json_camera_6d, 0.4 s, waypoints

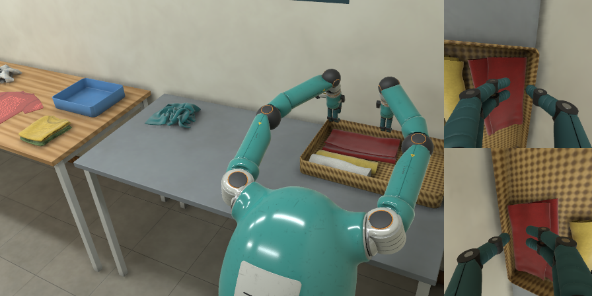R 670 -98 1795, 29 53 80, -42 82 -39, 26, tips 0 -22 146, 12 21 147, -12 20 147. L 488 -142 1892, 30 53 79, 42 -82 39, 25, tips 0 22 146, 12 -21 147, -12 -20 147. Base. Camera 1153, -10 -82 -56
{"right": {"position": [0.670, -0.098, 1.795], "rotation": [0.858, 0.226, -0.462, -0.424, 0.819, -0.387], "gripper": 0.026, "thumb": [0.000, -0.022, 0.146], "index": [0.012, 0.021, 0.147], "middle": [-0.012, 0.020, 0.147]}, "left": {"position": [0.488, -0.142, 1.892], "rotation": [-0.856, -0.214, 0.470, 0.419, -0.819, 0.392], "gripper": 0.025, "thumb": [0.000, 0.022, 0.146], "index": [0.012, -0.021, 0.147], "middle": [-0.012, -0.020, 0.147]}, "base": [0.000, 0.000, 0.000]}

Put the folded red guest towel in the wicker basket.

{"right": {"position": [0.670, -0.098, 1.795], "rotation": [0.858, 0.226, -0.462, -0.424, 0.819, -0.387], "gripper": 0.026, "thumb": [0.000, -0.022, 0.146], "index": [0.012, 0.021, 0.147], "middle": [-0.012, 0.020, 0.147]}, "left": {"position": [0.470, -0.027, 1.949], "rotation": [-0.864, -0.215, 0.456, 0.484, -0.605, 0.632], "gripper": 0.025, "thumb": [0.000, 0.022, 0.146], "index": [0.012, -0.021, 0.147], "middle": [-0.012, -0.020, 0.147]}, "base": [0.000, 0.000, 0.000]}
